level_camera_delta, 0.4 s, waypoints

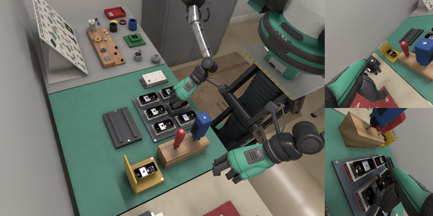R 147 760 593, -29 94 15, -60 -6 -80, 6, tips 17 32 106, 18 62 108, 7 44 73, -10 41 63, -22 40 56. L 258 582 233, 0 100 3, 98 0 20, 54, tips 15 -12 124, 23 -81 125, 6 -81 126, -10 -40 66, -21 -40 59. Base. Camera 1584, 9 80 59, 99 -11 0

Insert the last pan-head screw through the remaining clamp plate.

R480479521501500500501t500500500i500500500m500500501r500500501l500500502 L500500500500500500501t500501500i500500500l500500500 B500500500
